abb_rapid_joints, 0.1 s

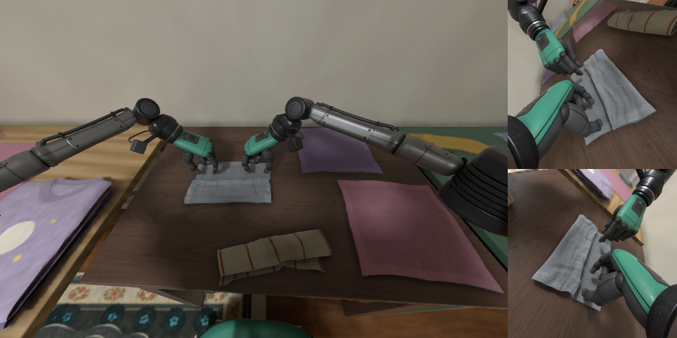R joints 91 26 -81 79 101 -63 -42, 568 0 809, 0 -1 -100, 2 100 -1, 23, tips 15 20 124, 16 72 125, 6 44 74, -10 40 66, -21 39 59. L joints 85 53 -73 86 112 -70 -63, 561 164 807, 0 -1 -100, -3 100 -1, 22, tips 15 -22 124, 15 -72 125, 6 -44 74, -10 -40 65, -22 -39 59. Torso joints 154. Base. Head 3 32. Camera 203 -19 1196, 69 6 -72, 5 -100 -3
T_ROB_R: MoveAbsJ [91.4,26.1,-81.0,79.1,100.9,-63.1,-42.2], vmax, fine, tool0;
T_ROB_R: g_MoveTo 22.7;
T_ROB_R: Set_thumb [15.1,20.3,124.4];
T_ROB_R: Set_index [15.5,72.4,125.2];
T_ROB_R: Set_middle [6.3,43.7,73.8];
T_ROB_R: Set_ring [-9.9,40.3,65.8];
T_ROB_R: Set_little [-21.0,39.0,59.4];
T_ROB_L: MoveAbsJ [84.5,52.6,-73.4,85.6,111.9,-69.9,-63.2], vmax, fine, tool0;
T_ROB_L: g_MoveTo 21.5;
T_ROB_L: Set_thumb [15.1,-21.5,123.9];
T_ROB_L: Set_index [15.1,-72.4,125.0];
T_ROB_L: Set_middle [6.2,-43.8,73.6];
T_ROB_L: Set_ring [-9.7,-40.0,65.2];
T_ROB_L: Set_little [-21.6,-39.1,58.9];
Set_torso [154.3];
Set_base [0.0,0.0,0.0];
Set_head [3.0,31.9];

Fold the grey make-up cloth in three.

T_ROB_R: MoveAbsJ [91.6,22.9,-79.4,70.4,104.2,-67.1,-46.4], vmax, fine, tool0;
T_ROB_R: g_MoveTo 18.8;
T_ROB_R: Set_thumb [14.6,22.3,124.5];
T_ROB_R: Set_index [14.8,70.1,125.4];
T_ROB_R: Set_middle [5.5,43.8,74.4];
T_ROB_R: Set_ring [-10.9,40.3,66.1];
T_ROB_R: Set_little [-21.9,39.0,59.7];
T_ROB_L: MoveAbsJ [86.0,48.3,-73.3,76.9,112.8,-74.5,-64.3], vmax, fine, tool0;
T_ROB_L: g_MoveTo 19.1;
T_ROB_L: Set_thumb [15.1,-22.3,123.9];
T_ROB_L: Set_index [15.1,-70.6,125.2];
T_ROB_L: Set_middle [6.7,-43.8,74.2];
T_ROB_L: Set_ring [-10.7,-40.0,66.2];
T_ROB_L: Set_little [-21.3,-39.8,59.5];
Set_base [-0.1,0.0,0.0];
